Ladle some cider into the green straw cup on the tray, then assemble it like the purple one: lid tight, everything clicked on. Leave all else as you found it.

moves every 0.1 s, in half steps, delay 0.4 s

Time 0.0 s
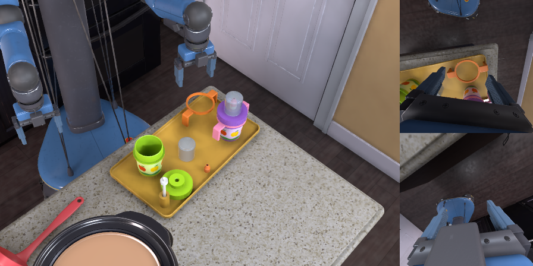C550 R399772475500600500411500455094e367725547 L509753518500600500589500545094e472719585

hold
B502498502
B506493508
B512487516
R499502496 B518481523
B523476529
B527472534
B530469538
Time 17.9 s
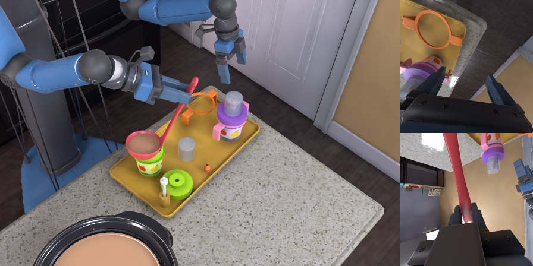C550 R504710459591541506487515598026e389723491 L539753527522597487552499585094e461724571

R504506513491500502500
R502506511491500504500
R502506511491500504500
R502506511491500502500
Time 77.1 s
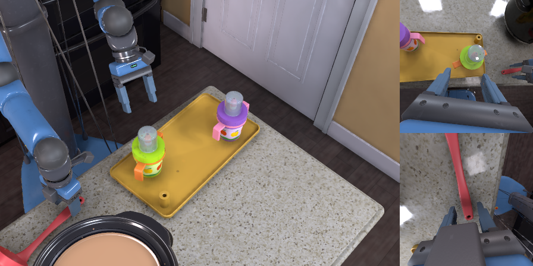C550 R426780420500600500418500557050e379725484 L472737474524587457420492441070e441727565

L500498500
hold
hold
hold
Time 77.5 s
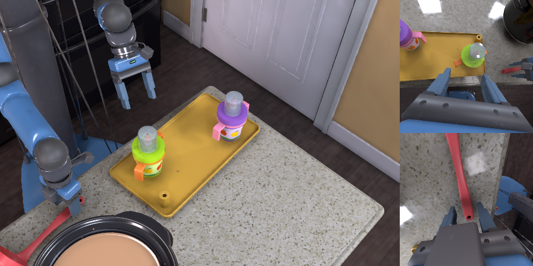C550 R426780419500600500418500557050e379725484 L471737476524586456420492441070e440727568

L500500500
hold
hold
hold
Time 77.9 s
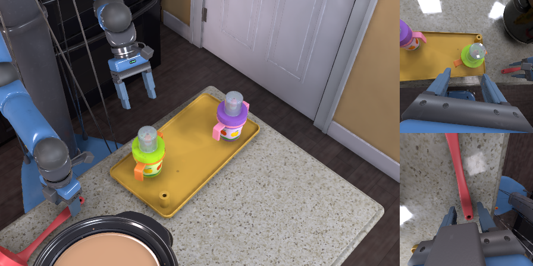C550 R426780419500600500418500557050e379725484 L471736476524586456420492441070e440727568

hold
hold
hold
hold
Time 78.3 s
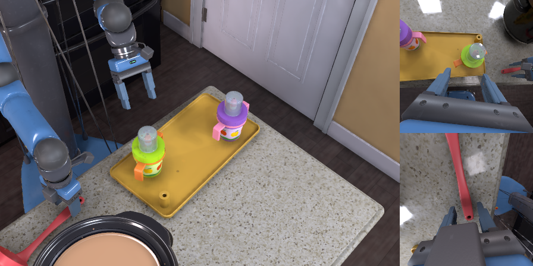C550 R426780419500600500418500557050e379725484 L471736476524586456420492441070e440727568

hold
hold
hold
hold
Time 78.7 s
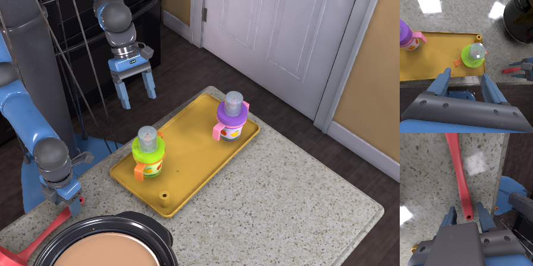C550 R426780419500600500418500557050e379725484 L471736476524586456420492441070e440727568

done
